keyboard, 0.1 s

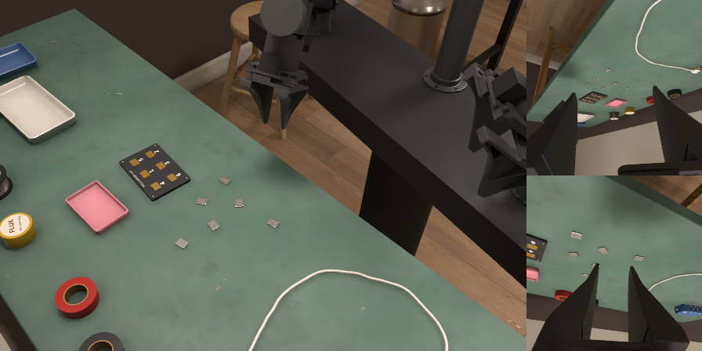R 17 559 662, -22 87 -44, 90 1 -43, 30. L 275 466 458, -58 81 10, -12 4 -99, 75. Camera 667, 0 72 69, 100 1 0

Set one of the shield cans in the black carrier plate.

R> f5 s21 e1
